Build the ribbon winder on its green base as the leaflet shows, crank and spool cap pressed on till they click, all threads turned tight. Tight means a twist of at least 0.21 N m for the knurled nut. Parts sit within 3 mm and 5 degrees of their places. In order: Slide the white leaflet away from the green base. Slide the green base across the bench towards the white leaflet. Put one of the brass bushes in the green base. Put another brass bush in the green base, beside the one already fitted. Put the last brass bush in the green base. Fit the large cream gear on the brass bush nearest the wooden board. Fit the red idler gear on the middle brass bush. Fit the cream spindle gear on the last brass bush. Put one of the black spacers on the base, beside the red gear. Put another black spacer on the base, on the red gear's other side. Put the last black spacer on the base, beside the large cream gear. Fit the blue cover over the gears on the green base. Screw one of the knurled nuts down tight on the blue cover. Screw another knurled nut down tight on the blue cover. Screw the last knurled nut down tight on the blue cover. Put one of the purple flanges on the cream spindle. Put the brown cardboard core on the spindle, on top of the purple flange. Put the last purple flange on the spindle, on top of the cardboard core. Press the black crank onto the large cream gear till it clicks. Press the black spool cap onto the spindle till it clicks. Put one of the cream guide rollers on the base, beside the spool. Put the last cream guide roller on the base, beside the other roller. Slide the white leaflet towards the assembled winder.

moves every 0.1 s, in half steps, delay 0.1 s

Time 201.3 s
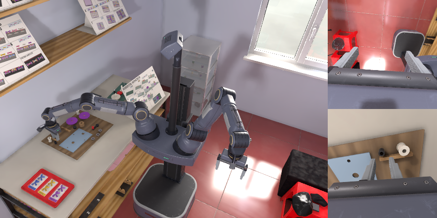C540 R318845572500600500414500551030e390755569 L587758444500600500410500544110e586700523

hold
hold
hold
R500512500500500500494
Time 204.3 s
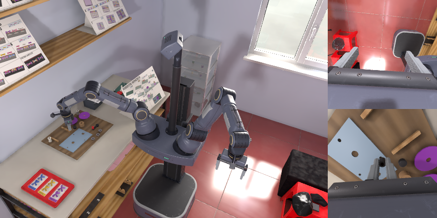C540 R344839598500600499468500595014e400731575 L588758444500600500410500544110e586700523

R578496581500562498500e519472517
R580496584500564500500
R576496587500564500500
R573496589500564498500
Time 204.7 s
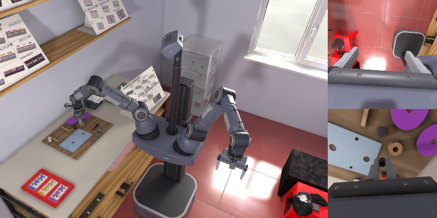C540 R362838618500600499520501598014e404726580 L588758444500600500410500544110e586700522

R569498591500564498500
R567498593502566500500
R561498598502566500500
R555498600500564500500
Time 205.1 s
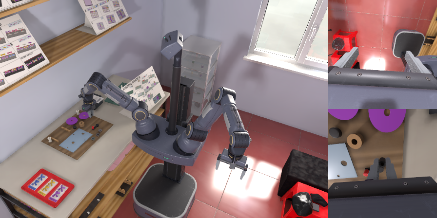C540 R375838638500600500564500577014e404726587 L588758444500600500410500544110e586700522

R550500603500564500500e483530541
R548500603500564500500e481536541
R548502603500564500500
R548500605500564500500
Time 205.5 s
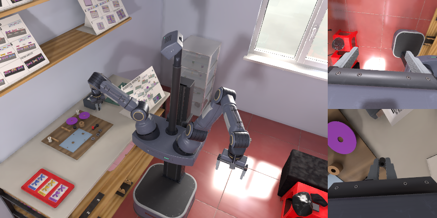C540 R385838659500600499592500540014e401733597 L588757444500600500410500544110e586700522

R548500605500564500500
R548500605502566500500
R545502601502564500500
R545500599500562500500
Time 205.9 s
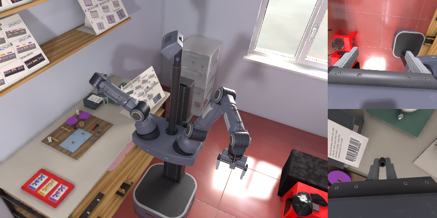C540 R394838679500600500600499498014e400742611 L588757444500600500410500544110e586700522

R541500589500554502500
R533500574502546502500
R524506548502530500500
R514510529500518500500
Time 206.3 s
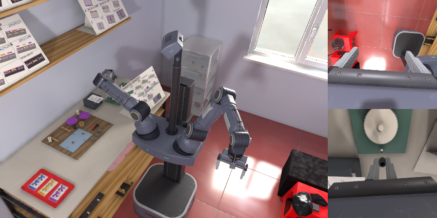C540 R401839695500600500594500465014e402750622 L588757445500600500410500544110e586700522

R507508512
hold
hold
hold
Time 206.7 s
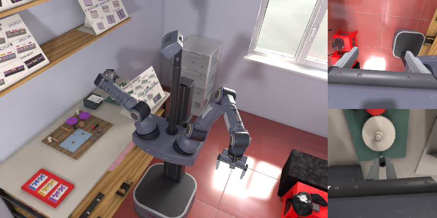C540 R401840696500600500592500462014e402752624 L588757445500600500410500544110e586700522

hold
hold
hold
R500500498
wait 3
R500500500
R496502500
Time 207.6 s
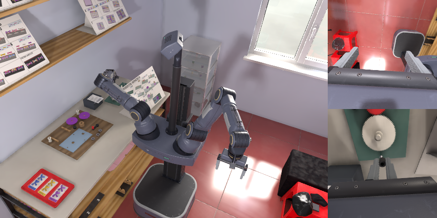C540 R401841696500600500593500462014e402752624 L588757445500600500410500544110e586700522

R496506502
R498508500
R502510500
R502510500
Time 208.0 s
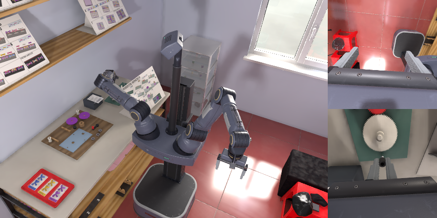C540 R400842696500600500593500462014e402753624 L588757445500600500410500544110e586700522

R502508500
hold
hold
hold
R500514500
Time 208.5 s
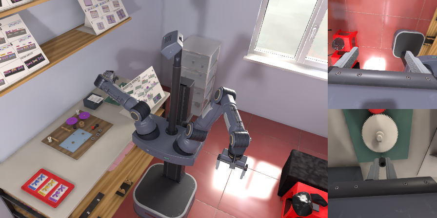C540 R401844696500600500593500462014e402754625 L588757445500600500410500544110e586700522

R500530500e492526503
R502538500e492530505
R500534500500500500510
R502522500
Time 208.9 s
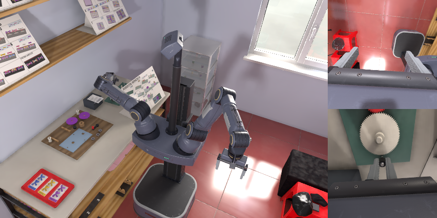C540 R401850696500600499593500462014e401759626 L588757445500600500410500544110e586700522

hold
hold
hold
hold
R500474498 L479500489500516500500
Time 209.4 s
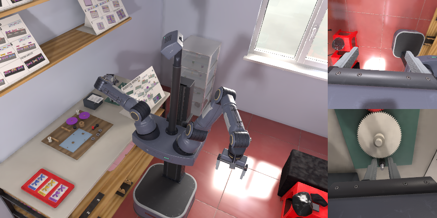C540 R401852696500600500592500462024e401760626 L588757445500600500410500544110e586700522

R499452492 L454500477500534500500
R500448474500498500500 L431502465500552500500
R501460456500492500500 L415502460500564500500
R500476446500476500500 L407500457500568500500
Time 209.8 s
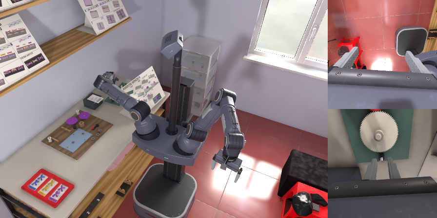C540 R401843693500600500593500463024e400751621 L577758439500600500426500567110e585702515

R502490440500458500500 L405500457500570500500
R500500422500448500500 L409500457500568500500
R499500402500442500500 L409500459500568500500
R500498388500440500500 L417500460500562500500
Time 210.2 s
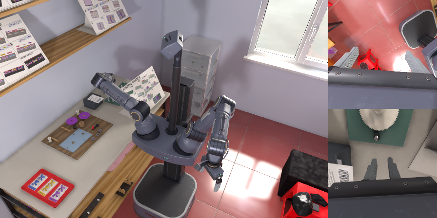C540 R400842678500600500600500493024e401740610 L556757430501600500469500595110e581705502

R502498386500440498500 L427500467500554502500
R502500386498440498500e519444436 L446500476500542502500
R500500388498440500500 L465500485498528500500
R502500390500442500500 L483498493498514500500
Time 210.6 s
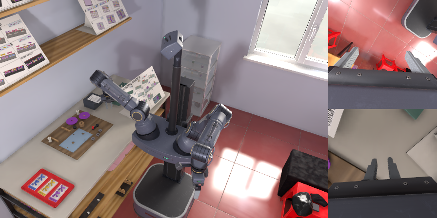C540 R400842654500600500593500537024e405727597 L542758424501600501505499600110e575709493

R502500388500442500500 L496498498
R500500390500442498500
R500500388498442498500
R500500390498442500500
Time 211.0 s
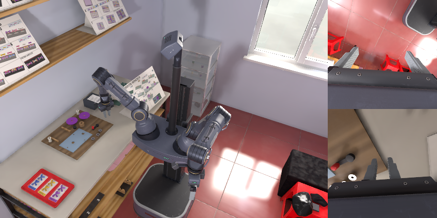C540 R400842626500600500564499577024e413717588 L540758423501600500509500600110e575709493

R502500390498442500500
R500500388500440500500
R500500388500440500500
R502498390500442500500
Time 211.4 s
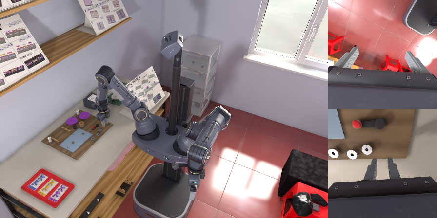C540 R400842606500600501530499595024e420711581 L540758423501600500509500600110e575709493

R506498389498444500500
R512498389498444500500
R520498390500442500500
R528498392500440500500
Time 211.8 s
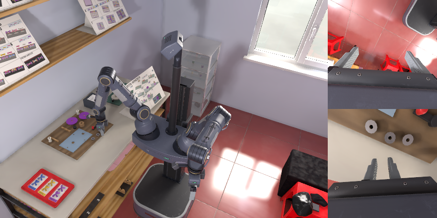C540 R401842582500600500488500599024e425709571 L540758423501600500509500600110e575709493

R536498393498438500500
R543498399498438500500
R549496400500438500500e534496439
R555496400500438498500e542496437
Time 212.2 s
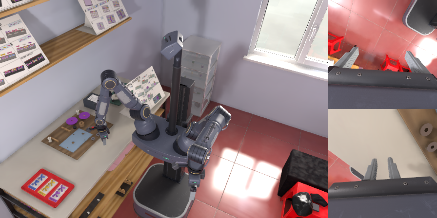C540 R410842557500600501441499581024e431707560 L540758423501600500509500600110e575709493

R559496401498440498500e544498443
R557496406498442500500e545500451
R559496403498440500500e547500450
R557496402500440500500e545504453
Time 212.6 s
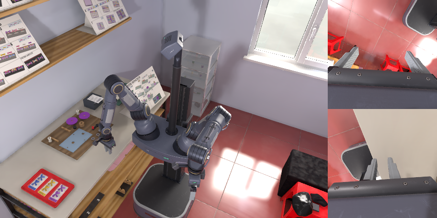C540 R421841538500600501415499552024e441707548 L541758423501600500509500600110e575709493

R557496404500440500500e543506455
R557496404498442498500e541508459
R555496406498442498500e537512461
R557496404500442500500e533514461
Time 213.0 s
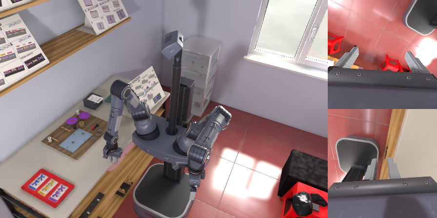C540 R434840515500600501400500506024e450709539 L541758423501600500509500600110e575709493

R557496402500440500500e531516462
R557496402498440498500e527520462
R557496404498440498500e523522462
R557496406498442500500e519526462
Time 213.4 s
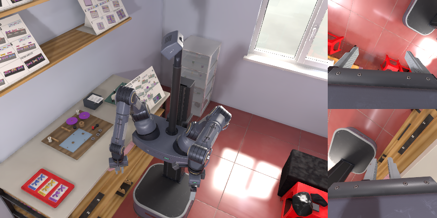C540 R445840496500600501405500468024e457713531 L541758423501600500509500600110e575709493

R557496404500440500500e517530461
R555496406500442500500
R553496408498444500500
R550496414498448498500
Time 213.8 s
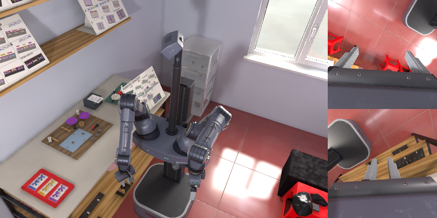C540 R457839475499600501428500431024e461719522 L541758423500600500509500600110e575709493

R539498431500458498500
R528498448500468500500
R520498468498478500500
R511496483
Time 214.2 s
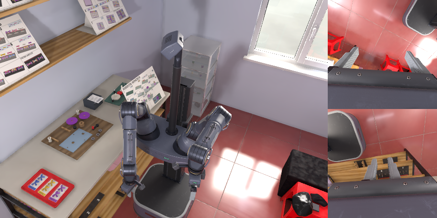C540 R465839462500600501451501413024e462725517 L541758423500600500509500600110e575709493

hold
hold
hold
hold
hold
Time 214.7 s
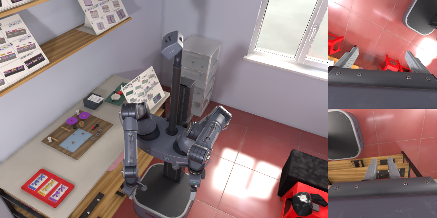C540 R466839460500600500453500412024e462725516 L541758423500600500509500600110e575709493

R498500504 L498496504
R498500506
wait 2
L500498504
hold
B500501494
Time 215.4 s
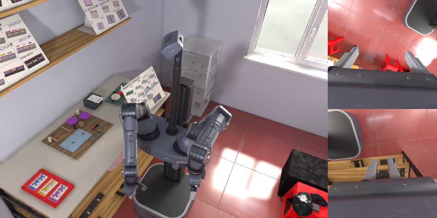C540 R466839461500600500453500412024e462725517 L541757423500600500509500600110e575709493

B501503484
B502505472
B502507461
B503509450
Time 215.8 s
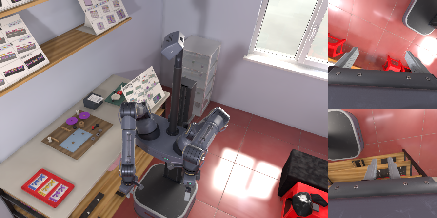C540 R459839464500600500447500415024e459725520 L531757421500600500516500599110e571709488

L499498504 B503511441
B504512433
B504513427
B505514425
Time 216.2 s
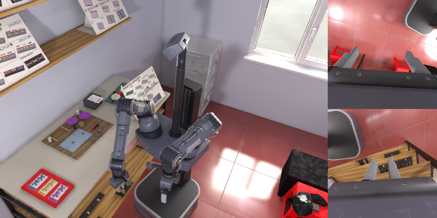C540 R443839473500600500432500427024e454725529 L506758418500600500534500594110e557709477

B505515419
B505514420
B505514420
B505514424
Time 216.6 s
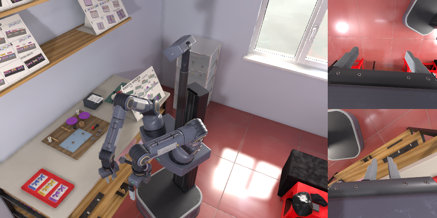C540 R427839490500600500417500445024e450725541 L474757421500600500555500583110e538709466

B504513428
B504511435
B503510443
B503509451
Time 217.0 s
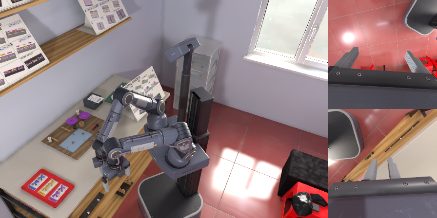C540 R416839506500600500407500462024e449725552 L449757429500600500570500571110e521709461

B502507463
R501498501 B501505474
B500502486
B501501493
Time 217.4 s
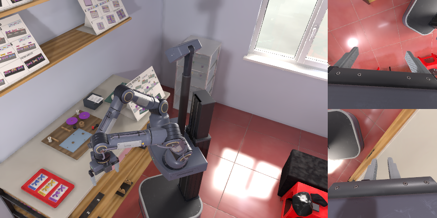C540 R413839513500600500405500470024e449725556 L440757434500600500576500565110e514709460

B502501489
B504501478
B507501467
B509502457
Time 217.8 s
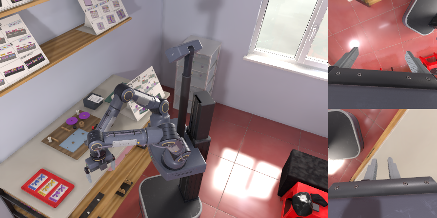C540 R409839519500600500403500476024e448725560 L431757439500600500580500560110e506709460

B511502446
B513503438
B514503430
B515503426
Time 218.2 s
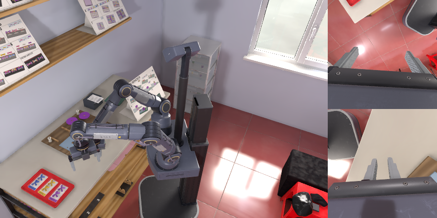C540 R400839539500600500400500493024e446725572 L408758455500600500589500545110e485709463

B516502421
B516503421
B516503419
B515503424
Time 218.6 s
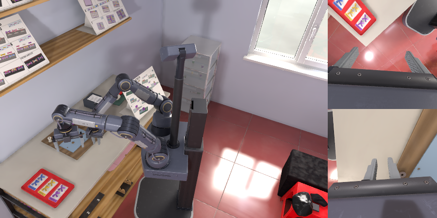C540 R394839566500600500401500517024e446725588 L382758483500600500597500523110e460709473

B515502425
B514502431
B512502439
B510503449
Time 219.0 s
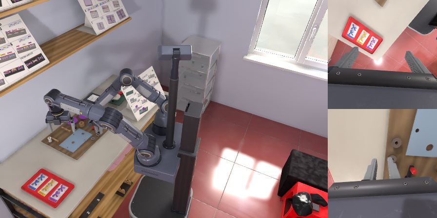C540 R394839591500600500407500536024e450725602 L366758513500600499600500503110e440709486

B508502458
B506501470
B504501481
B502501492
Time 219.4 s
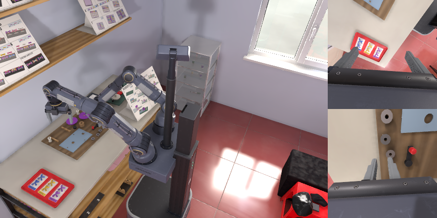C540 R396839603500600500411500545024e452725608 L360757527500600499600500493110e431709494

hold
hold
hold
hold
E503500
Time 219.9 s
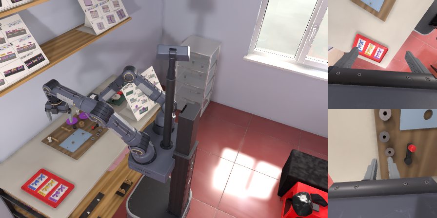C540 R396839603500600500411500545024e452725608 L360757527500600500600500493110e431709494

E520500
E550500
E585499
E613499
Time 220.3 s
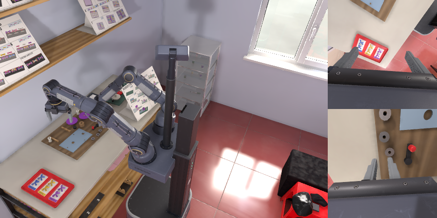C540 R396839603500600500411500545024e452725608 L360757527500600500600500493110e431709494

E629499
E629499
E610499
E578499
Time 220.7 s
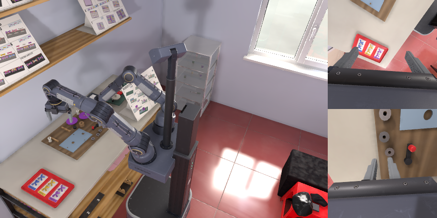C540 R396839603500600500411500545024e452725608 L360757527500600500600500493110e431709494

hold
hold
hold
hold
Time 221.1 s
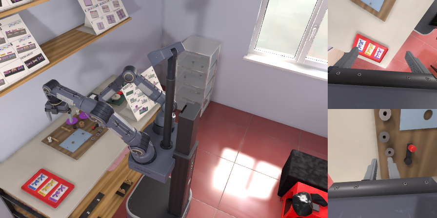C540 R396839603500600500411500545024e452725608 L360757527500600500600500493110e431709494

hold
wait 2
R477504503500500500538 L499518507500502500460
R450508507499502501500 L493542516500506500460
R419514512 L486568523500510500460
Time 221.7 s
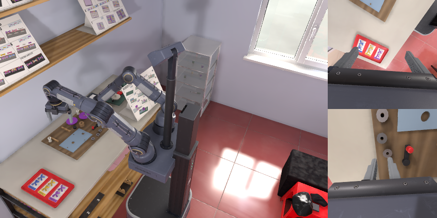C540 R391840603500600500411500546024e449729608 L359762529500600500600500491106e429709494

R405516515497502503500 L482582527501512501460
R407518514 L479592530501514501471
R418514511499502501500 L479594530500514500500
R438510508499502501500 L479596532500514500500
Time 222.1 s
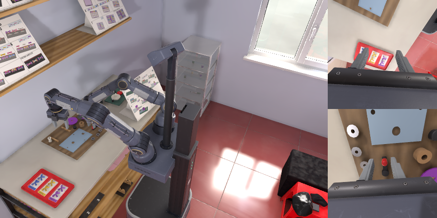C540 R371843606500600499412500547053e440745609 L354781535500600500598500482062e423714496

R459506507 L479596532501514501500
R482502504 L480596531501514501500
R496500501499500501500 L480596531501512501500
L480594531503512500500
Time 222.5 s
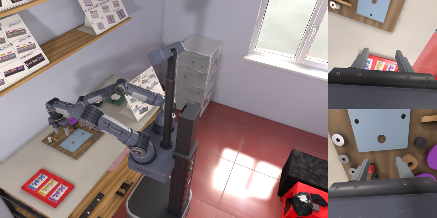C540 R366845607499600498412500547062e437751609 L349804542500600501596500471062e413721500

L479594530503514500500
L477596531500514500500
L477592531500514500500
L480594534501514501500
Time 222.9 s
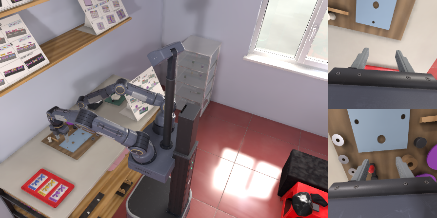C540 R366845607499600497412500547062e437751609 L344823548502600501593499462062e403733506

L480588528501512501500
L483576525501510501500
L486566523501510501500
L489548517
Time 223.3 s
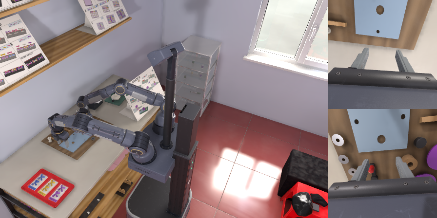C540 R366845607499600498412500547062e437751609 L340840553501600502589500455062e397745511

L494530511500504500500
L499514507
hold
hold
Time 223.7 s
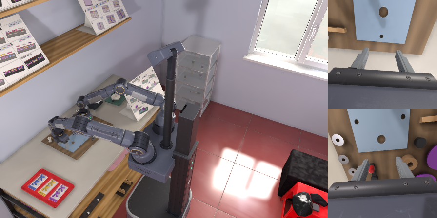C540 R366845607499600498412500547062e437751609 L339845555502600502588500453062e395749513

hold
R500510500 L499510501500500503500
R499524499 L496524504
R499532499 L497532503
R500530500 L500532500
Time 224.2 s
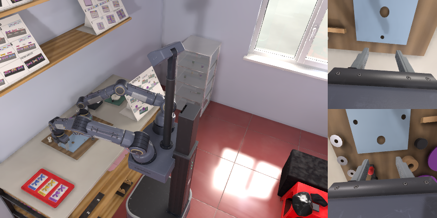C540 R365848606499600497412500547062e436755609 L338848555501600502588501453062e394752514

R503526500 L503526500
R504518501 L501518501
R504514501 L501512501
R503508500 L503506500
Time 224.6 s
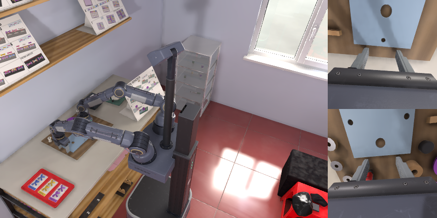C540 R365853607499600497412500547062e435758609 L338854555501600502588501453062e393755515

L503502500
hold
hold
R503500500
R503502500
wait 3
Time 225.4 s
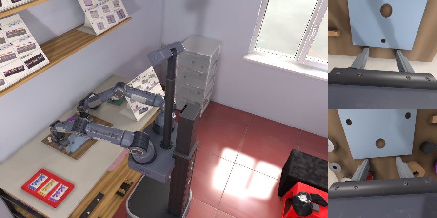C540 R365854606499600498412500547062e435758609 L338854555501600502588500453062e393755515

L503502500
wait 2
R500502497 L504500504
R497500492 L507498510
R496500487 L508498514
R497500489 L508498514
hold
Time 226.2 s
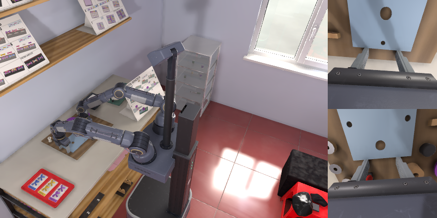C540 R364854606499600498412500547062e435759608 L338854556500600501588500453063e393755516

R499500490499500501500
hold
hold
R499484490 L508484511
